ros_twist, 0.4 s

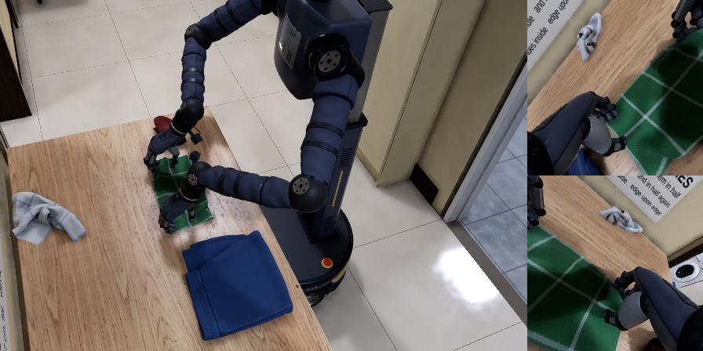R 509 11 815, 1 3 -100, 100 8 1, 45, tips 17 23 124, 21 83 125, 4 82 125, -12 65 121, -28 74 109. L 504 244 821, -20 4 -98, -96 18 21, 40, tips 15 -19 124, 21 -75 125, 4 -74 125, -13 -75 121, -28 -77 109. Base. Camera 628 1166 2046, -25 -62 -74, -95 31 6

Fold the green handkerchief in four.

right_twist: {linear: {x: -0.001, y: -0.002, z: 0.005}, angular: {x: 0.52, y: -0.04, z: -0.01}}
right_gripper: {position: 0.045}
right_thumb: {thumb_x: 0.000, thumb_y: 0.000, thumb_z: 0.000}
right_index: {index_x: 0.000, index_y: 0.000, index_z: 0.000}
right_middle: {middle_x: 0.000, middle_y: 0.000, middle_z: 0.000}
right_ring: {ring_x: 0.000, ring_y: 0.000, ring_z: 0.000}
right_little: {little_x: 0.000, little_y: 0.000, little_z: 0.000}
left_twist: {linear: {x: 0.000, y: 0.000, z: 0.000}, angular: {x: 0.00, y: 0.00, z: 0.00}}
left_gripper: {position: 0.041}
left_thumb: {thumb_x: 0.000, thumb_y: 0.000, thumb_z: 0.000}
left_index: {index_x: -0.003, index_y: -0.001, index_z: 0.002}
left_middle: {middle_x: 0.000, middle_y: 0.000, middle_z: 0.000}
left_ring: {ring_x: 0.000, ring_y: 0.000, ring_z: 0.000}
left_little: {little_x: 0.000, little_y: 0.000, little_z: 0.000}
cmd_vel: {linear: {x: 0.000, y: 0.000}, angular: {z: 0.000}}
